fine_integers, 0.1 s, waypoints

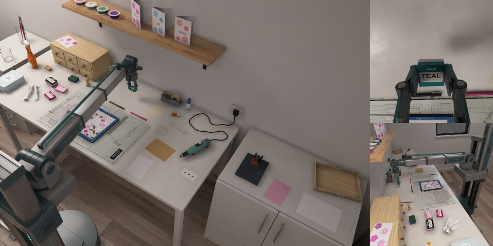R 917 105 849, 0 0 -100, 1 -100 0, 39. Base. Camera -398 -1046 2303, 61 33 -72, 53 -85 6
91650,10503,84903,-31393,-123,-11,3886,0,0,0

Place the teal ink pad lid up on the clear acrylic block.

86892,-527,86754,-31402,32,20,0,1,-1,0
